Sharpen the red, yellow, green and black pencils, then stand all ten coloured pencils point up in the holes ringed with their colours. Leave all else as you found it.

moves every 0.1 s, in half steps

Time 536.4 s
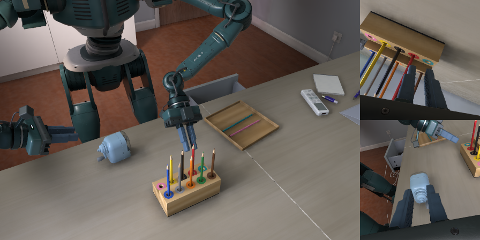C541 R428647408576542550555500416022e333607431 L509668414524560423585525546015e547596494

L519492539504486534500e532490552
L521492538506486533500e530488554
L521492538506484533500e526488552
L521492538506482533500e524486554
L524492538506484533500e522482553
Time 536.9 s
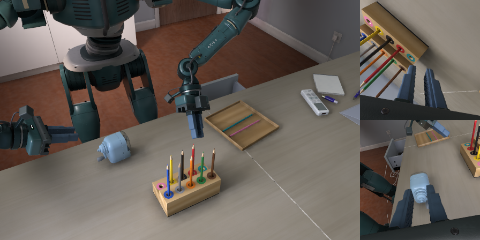C541 R428647408576542550555500416022e333607431 L514665425514569429566547559015e555593509

L525494537507484531500e520482555
L525494537510482532500
L524492535510482532500
L524494535509482530500
L525494537509480530500
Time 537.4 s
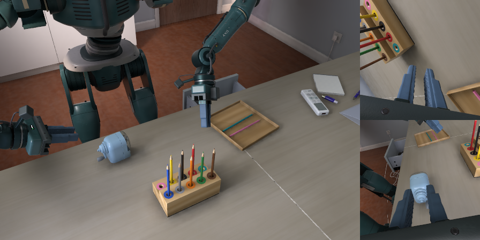C541 R428647408576542550555500416022e333607431 L521663435503577436539558572015e560588524

L525496537510480529500
L525496537511480530500
L527496535513480529500
L528496537511480527500
L527496535511480527500
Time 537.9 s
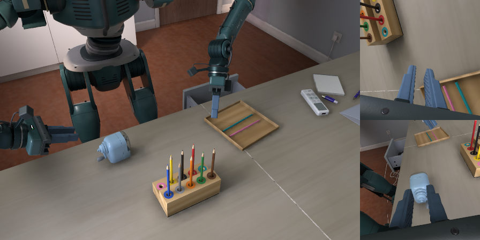C541 R428647408576542550555500416022e333607431 L528662445492583444507556582015e560585538

L527498535514480528500
L527498535514480528500
L527500535516478526500
L527500535516478526500
L528500537516478526500
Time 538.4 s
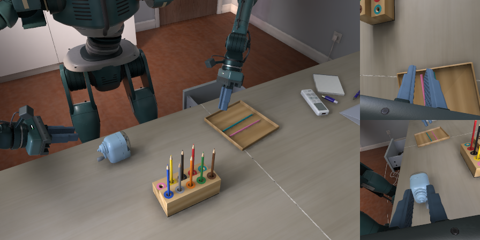C541 R428647408576542550555500416022e333607431 L536661455480586453477542588015e559584548

L527502535517478525500
L525504537519478524500
L527506535519478524500
L528508534519478524500
L527512532520478522500
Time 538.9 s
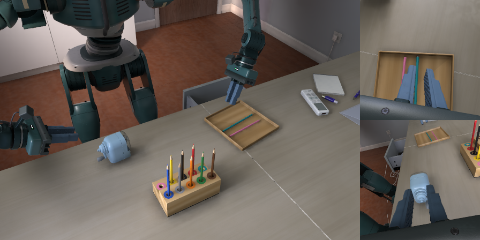C541 R428647408576542550555500416022e333607431 L543662465468587463451518585015e558584554

L523518531519480521500
L515524522515484516500
L507526510512488510500
L501516504
L501506501
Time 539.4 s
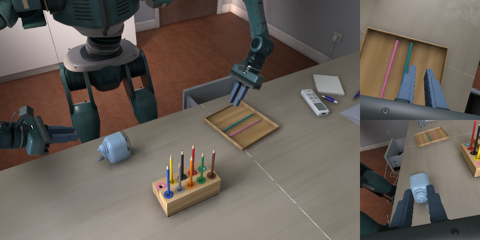C541 R428647408576542550555500416022e333607431 L546668470461587469439500579015e559585552

L500500500500500500500
L500500500
L500504497
L501524483e507498469
L503548468
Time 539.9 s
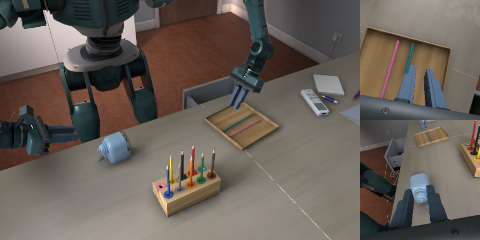C541 R428646408576542550555500416022e333607431 L547671467461587469439500579015e559585550

L505560463
L503564470500502500500
L504550483
L500534494
L500524500
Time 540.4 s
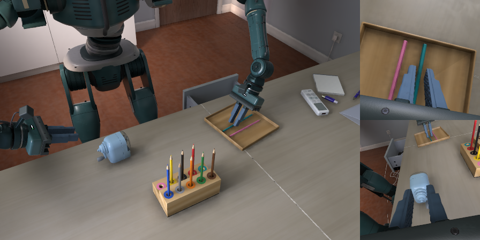C541 R428647408576542550555500416022e333607431 L547685462460586470439500579015e560590537

L501520501
L500512500
L500508500
L500508500500500500485
hold
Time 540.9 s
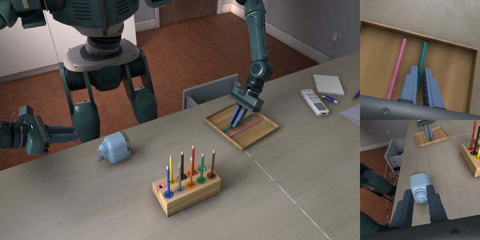C541 R428647408576542550555500416022e333607431 L547686462460586469439500579007e560591536

hold
hold
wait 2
L500494500
L499478499
L492468491497506494500
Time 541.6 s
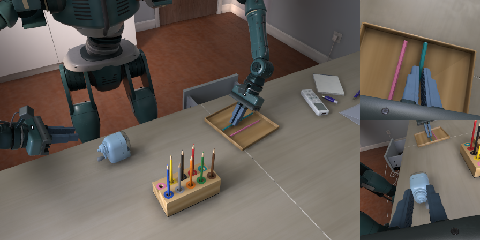C541 R428647408576542550555500416022e333607431 L547683461460587469440501580006e560590537

L484468482494512487500
L479474474490516480500e502480493
L476478468487520477500
L473480465487524474500
L475482466489524473500e501494486
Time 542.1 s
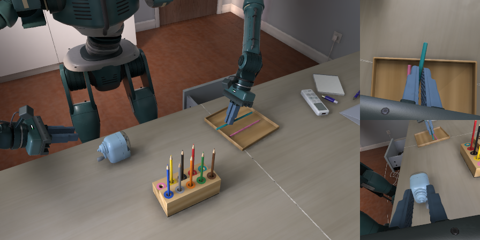C541 R428647408576542550555500416022e333607431 L540677453474590466458521588006e560586535

L473482465489524473500
L473482465490524474500
L473482465490524474500
L473486465491524473500
L473486465493524471500
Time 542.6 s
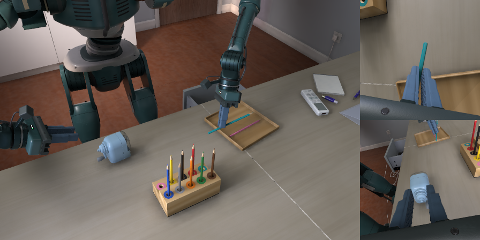C541 R428646408576542550555500416022e333607431 L533672444489592462486537592006e560584527

L473486465493524471500
L473486465494522473500
L475486463496522471500
L475486463497524470500
L473486462497524470500
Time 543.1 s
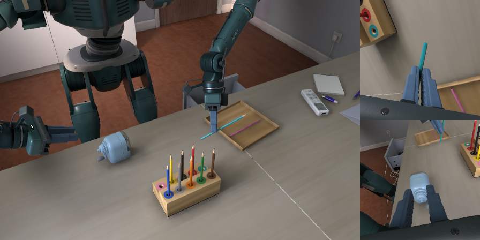C541 R428647408576542550555500416022e333607431 L526668434506591458518540590006e558582514

L473486462498524472500e481484444
L475486463498524472500
L475488463500522470500
L475488463501522469500
L476486462501522469500
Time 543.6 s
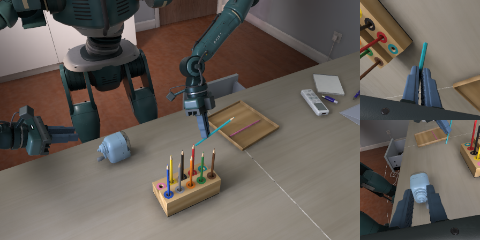C541 R428647408576542550555500416022e333607431 L519665423522586455548531582006e551579498

L476488462503522470500
L478488461503522470500e457486441
L476490459504522469500e460498447
L478490458504520469500e461510454
L481494461506518471500e462506459
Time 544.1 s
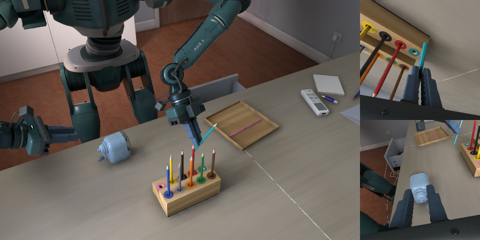C541 R428647408576543550555500416022e333607431 L513662412537580452570510571006e540578483

L489496467505516476500
L496498474504512483500
L499504487502506490500
hold
hold
hold
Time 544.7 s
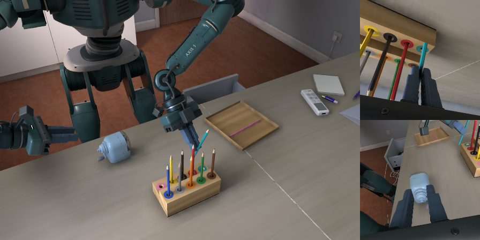C541 R428647408576542550555500416022e333607431 L511662408542576451576500565006e534579478

L504498496493500495500
L509496492486500488500
L509498489481502482500e495522494
Re500500500 L509502489477502478500e497540497
L509504489475500479500e496550498
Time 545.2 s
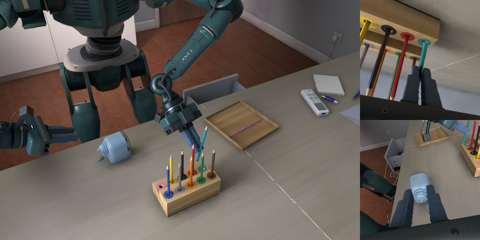C541 R428647408576542550555500416022e333607431 L514662406550563441576500565006e534584477

L508506490478500482500e496552501
L506512492486502488500
L507516493492502494500
L504518496
L501518499
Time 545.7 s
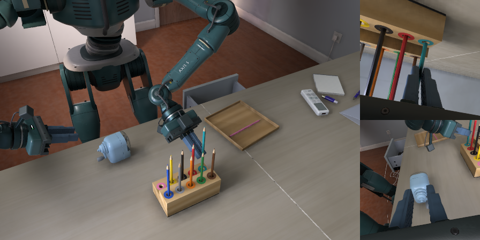C541 R428647408576542550555500416022e333607431 L516665403556550434576500565006e533593477

L500522500
L499532501
L497534500
L499534501e498536507
L500520500e502528509
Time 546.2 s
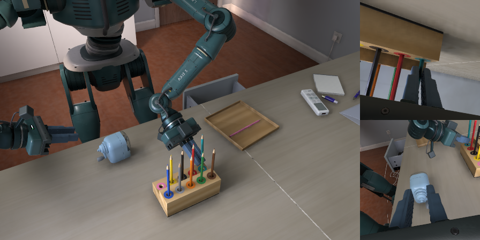C541 R428647408576542550555500416022e333607431 L515673403556550434576500565006e531600477

L500506500e501510504
hold
hold
R508502506495500507540 L500500500500500500510
R515502513489500518540 L497498503
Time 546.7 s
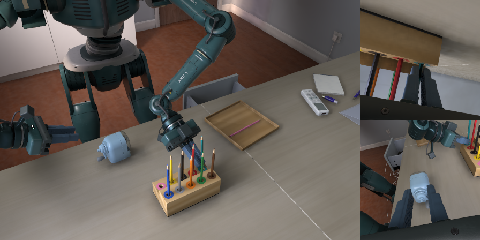C541 R428647408575545549555500416028e333606431 L515674403556551434576500565007e531601478

R520502519485500525540 L488490514
R523504522482500527540 L480480526501498501500
R524506524480500529540 L484480533499496511500
R523508522480500532540 L493484536496494522500
R523508522480500532536 L504488537496490531500e541486536
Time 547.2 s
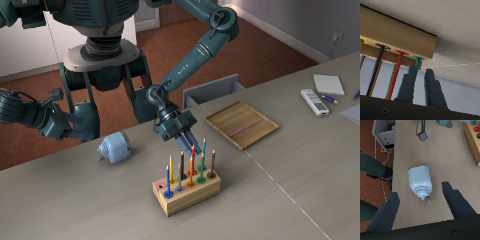C541 R435648414559571539555500416073e336601427 L512670411553555435574508567016e536599481

R523508522482498530500 L511490539497488535500e546484545
R522510524482498530500 L517492539497488535500e548488553
R522512524479500530500 L522494539498488537500e547488557
R523512522479500530500 L524494538498488537500e544486560
R522512521482500530500 L524494538500486535500
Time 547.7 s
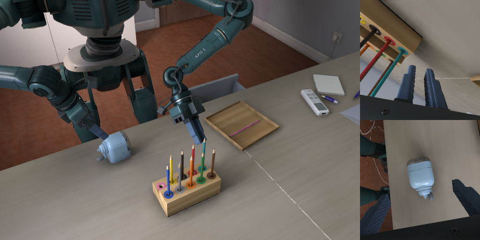C541 R441651421536591523555500416100e348598419 L517667421539569439559533574016e549595496

R519514521482500530500 L525496537501484534500
R519516521480500532500 L527498535501484534500
R518520519480500532500 L527496535501484534500
R515522516482500527500 L528496534501484534500
R508520509485498522500 L528498534504484534500
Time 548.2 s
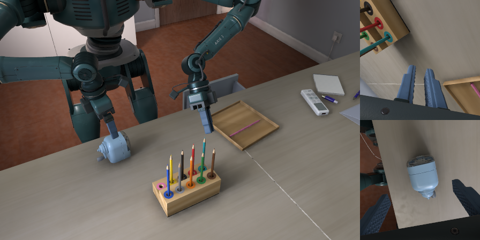C541 R446656426508600505554500416100e368596413 L524666431523580444533548582016e557593514

R503518503489498518500 L528498534504484534500e516482559
L528496534506482533500e513480556
R500504500499500501500 L530498535506482533500e509486554
L531498534506482533500e506486551
L531498534507480531500
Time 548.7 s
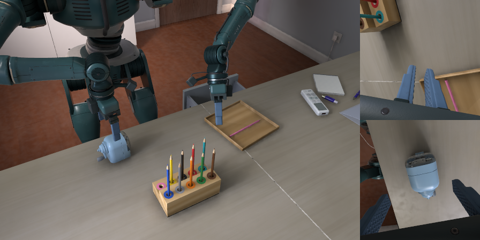C541 R447659426500600500555500416100e373596413 L532665441504587451503549587016e560588530

L530498533510480532500
L530500533510482532500
L530498533511482530500
L531500534511480530500
L530500533511480530500
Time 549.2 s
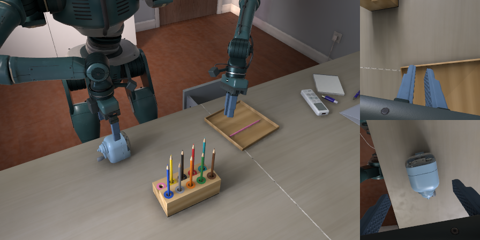C541 R447659426500600500555500416100e373596413 L540665450486590458473537589016e560586541

L530502533514480530500
L530502533516482529500
L530502533516482529500
L530504533516480529500
L530508530516482526500
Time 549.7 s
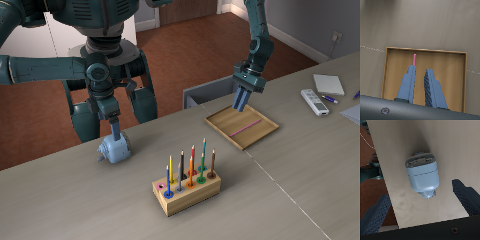C541 R447659426500600500555500416100e373596413 L549665459467588467449513585016e560586546

L526512525515486522500
L516516518511490515500
L508510509505494506500
hold
hold
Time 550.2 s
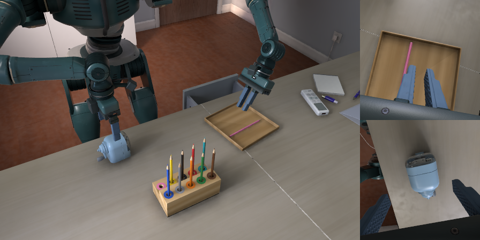C541 R447659426500600500555500416100e373596413 L553668463459587471442500581016e560588545

R501526499499500501493 L500500500500500500500
R504554496
R506574495500502500493
R507580493500502500493
R504570496
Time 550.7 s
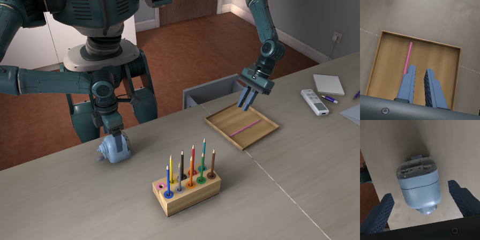C541 R448674425499600500554500416086e376603414 L553668463459587471442500581016e560588545

R501550499
R500526500
hold
hold
R500500500500500500493
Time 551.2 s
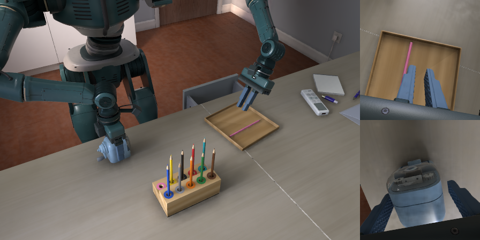C541 R448681425499600500554500416086e376607415 L553668463459587471442500581016e560588545

hold
hold
R500498500500500500493
hold
R500500500500500500493
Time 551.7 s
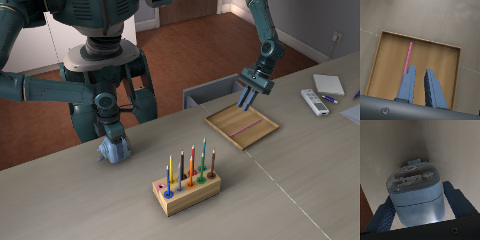C541 R448680425499600500554500416068e377607415 L553668463459587471442500581016e560588545

hold
R500500500500500500493
hold
R500500500500500500493
hold
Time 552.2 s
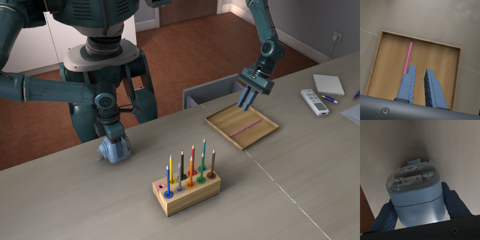C541 R448680425499600500554500416061e376607415 L553668463459587471442500581016e560588545

R500500500500500500493
hold
R500496500
R500492500
R500484500
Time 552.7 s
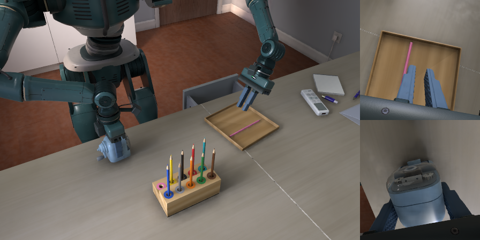C541 R448679425499600500554500416061e376607415 L553668463459587471442500581016e560588545

R503480500500502500500
R517486509500508500500
R534492520500514500500e537500499
R554498529500520500500e557506503
R568498536500526500500
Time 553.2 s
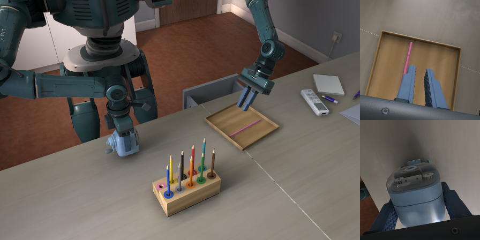C541 R457677430499600500543501410061e384606415 L553668463459587471442500581016e560588545

R577498543499532499500
R583500546499534499500
R584500548499534501500
R584498548500534500500
R585498549499534499500
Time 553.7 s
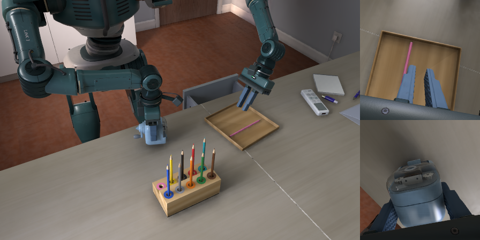C541 R480677443499600500511500401061e407611422 L553668463459587471442500581016e560588545

R583500546499534499500
R580498543499532499500
R573498539499530499500
R557498532499524499500
R540500523499520499500
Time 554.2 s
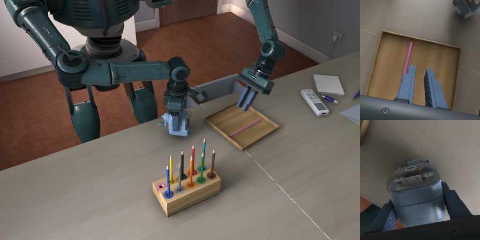C541 R499677454499600500483500401061e426612436 L553668463459587471442500581016e560588545

R521500511499526499500
R507498502500538500500
R501498499500556500500
R500500500500572500500
R500500500500582500500
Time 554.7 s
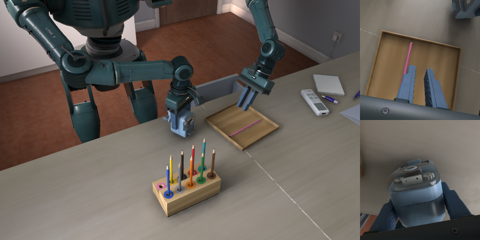C541 R501677455500600500436500423061e429614438 L553668463459587471442500581016e560588545

R500498500499588501500
R500498500497590500500
R499500501497592500500
R500500500500592500500e494520511
R500498500500592500500
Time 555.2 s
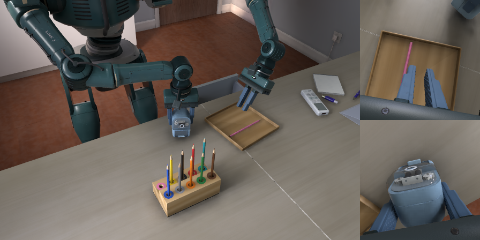C541 R501677455500600500400500500061e428618440 L553667463459586471442500581016e560588545

R499500501499592501500
R500500500499590501500
R500498500500586500500
R501498501500578500500
R500500500499562501500
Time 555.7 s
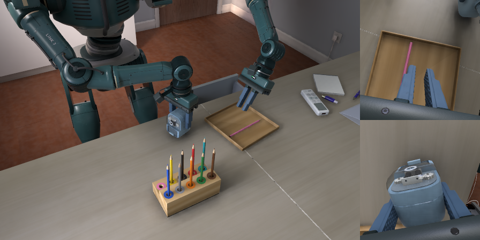C541 R501677455499600500431500572061e427622443 L553668463459587471442500581016e560588545

R500500500499546501500
R500508500499524499500
R500518500
R500516500500500500500
R501510501500500500523
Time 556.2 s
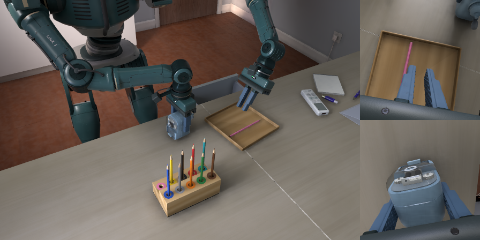C541 R501680454500600500443500582061e427624445 L553668463459587471442500581016e560588545

hold
R499502501
hold
hold
hold
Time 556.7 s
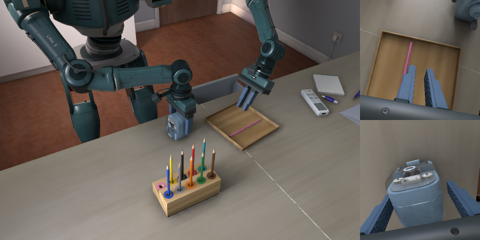C541 R501681455500600499443500582084e427624445 L553668463459587471442500581016e560588545

hold
hold
R500474500 L501526483
R499444499 L503550468
R490426492 L502562463
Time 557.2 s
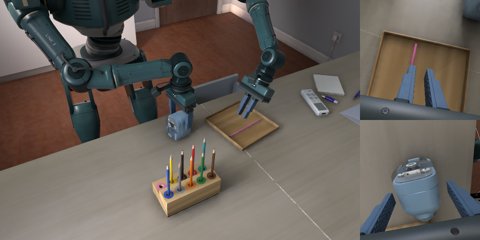C541 R501673454500600499443501582084e427622443 L553675458459586471442500581016e560590540

R475418485501498501500 L501564469501502499500e497524443
R452430471501490501500 L499550482
R430448461501482501500 L502534493
R417462457501476501500e427502450 L500526500
R413470452500470500500e420490445 L500520500499500499484
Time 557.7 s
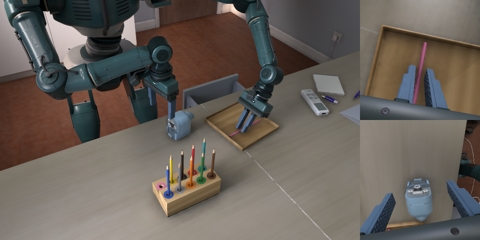C541 R484657445500600500431500573084e415619431 L553686455459587472442499582016e559596530

R412480451500468500500e414466438 L501512501
R412484451501470501500e411452441
R410486449503470503500e407454452
R410488449501468501500e404468466
R412490451501470501500
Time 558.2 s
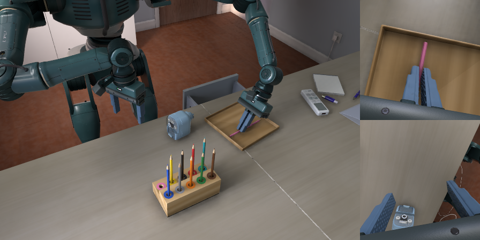C541 R459652432500600499413501549084e389609417 L553686455459587471442500582006e559596530

R410490449501470501500
R412492448501470501500
R413494449501470501500
R412494451501470501500
R412494451500470500500
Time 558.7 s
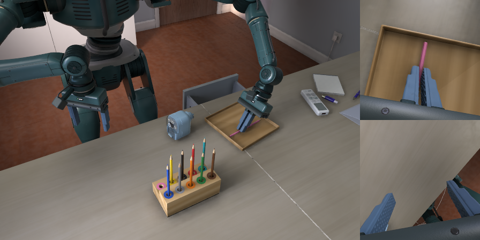C541 R434650417500600500402500522084e362604416 L553686455459587471442500582006e559596530

R416496452500470500500
R420498454500472500500
R434500463501478501500
R454500474501484501500
R478500485500492500500
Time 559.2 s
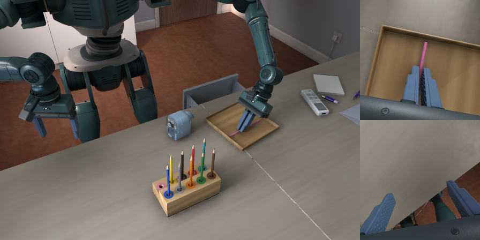C541 R416649408500600500400500501084e343600422 L553686455459587471442500582006e559596530

hold
hold
hold
hold
L501494501
L497478500
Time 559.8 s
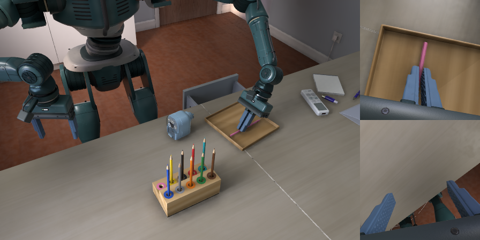C541 R416649407500600500400500501084e343600422 L553685455459587471442500582006e559596531

L483468491496504496500
L468468480493510490500
L456474472489516483500
L449478468487520477500
L444480465487522474500
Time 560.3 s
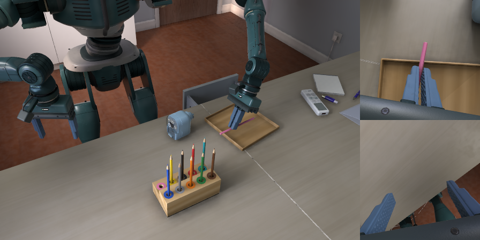C541 R416649407500600500400500501084e343600422 L542678449469590468455516588006e560591532

L442480463487524474500e500478470
L444482462487524474500
L445484463490524474500
L444484462491524473500
L445484461491524473500
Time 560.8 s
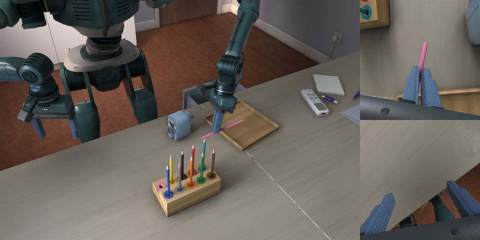C541 R416649407500600500400500501084e343600422 L527673438485592464483533593006e559587521

L444486462491524473500
L445486461493524471500
L445486461493522471500e478494434
L445486461493522471500e471488426
Re501496499 L447486459496524471500e468492426
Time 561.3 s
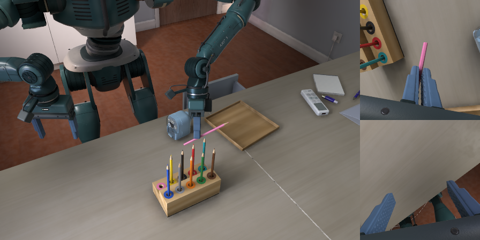C541 R416649407500600500400500501084e343600422 L511669428502591459514540591006e554585504

L445486458497524470500e461496427
L445486458497524470500e454492426
L448488458498522472500
L450486457500522470500
L450486454500522470500
